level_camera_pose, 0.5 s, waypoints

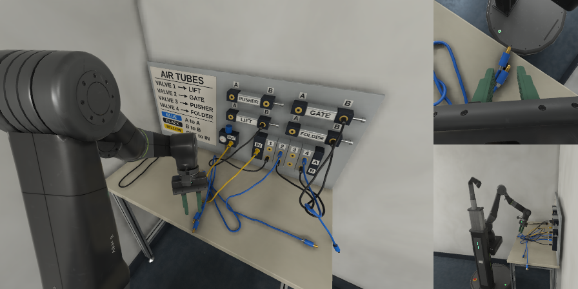R -80 552 367, 8 91 -40, -98 0 -20, 32. Base. Head -63 37. Camera 1417, 0 60 80, 100 0 0
R480638342508591460402500480032 B500500500 E500500

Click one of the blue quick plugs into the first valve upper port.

R481642337 E501500
